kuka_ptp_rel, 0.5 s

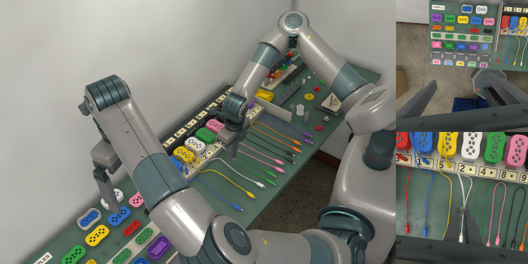R joints 114 30 -119 120 -84 67 -84, 524 -134 103, 7 -2 -100, -22 -98 1, 11. L joints 154 42 -127 78 -49 110 -151, 523 380 522, 0 0 -100, 0 -100 0, 128. Torso joints 615. Base. Camera 68 801 1264, 38 -60 -70, -88 -48 -7

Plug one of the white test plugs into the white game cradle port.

R: PTP_REL {A1 -0.92, A2 -0.81, A3 -4.34, A4 2.38, A5 -25.87, A6 1.90, A7 12.94}
R: GRIP(0.5)
